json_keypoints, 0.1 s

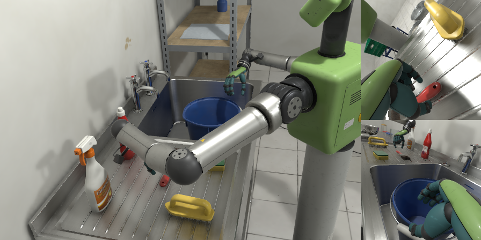R 582 -119 942, -45 33 -83, 14 94 30, 51, tips 15 14 124, 21 80 125, 4 80 125, -12 81 122, -27 82 109. L 326 499 944, 13 -17 -98, 77 64 -1, 26, tips 15 -18 124, 15 -76 126, 6 -43 74, -10 -40 67, -22 -39 60. Camera -525 956 1763, 71 -46 -53, -59 -81 -7
{"right": {"points": [636.1, -158.9, 1041.8, 577.2, -152.5, 931.5, 587.4, -85.3, 953.0], "thumb": [14.6, 13.7, 124.1], "index": [21.0, 79.7, 125.5], "middle": [4.0, 80.2, 125.4], "ring": [-12.4, 80.6, 121.7], "little": [-27.3, 82.3, 109.0]}, "left": {"points": [310.4, 519.8, 1061.4, 344.3, 513.9, 944.2, 308.6, 484.5, 944.4], "thumb": [15.1, -18.3, 124.0], "index": [15.3, -75.6, 125.6], "middle": [6.2, -43.3, 74.5], "ring": [-9.9, -40.1, 66.6], "little": [-21.7, -39.1, 60.0]}}

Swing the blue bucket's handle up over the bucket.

{"right": {"points": [635.8, -158.9, 1036.8, 576.9, -152.7, 926.5, 586.8, -85.4, 948.0], "thumb": [14.6, 13.6, 124.2], "index": [21.0, 80.5, 125.7], "ring": [-12.5, 80.2, 121.7], "little": [-27.4, 83.0, 109.2]}, "left": {"points": [309.6, 519.1, 1059.5, 343.3, 513.2, 942.2, 307.9, 484.0, 942.4], "thumb": [15.2, -18.1, 124.0], "index": [15.3, -74.9, 124.9], "middle": [6.2, -43.4, 74.6], "little": [-21.1, -38.4, 59.2]}}
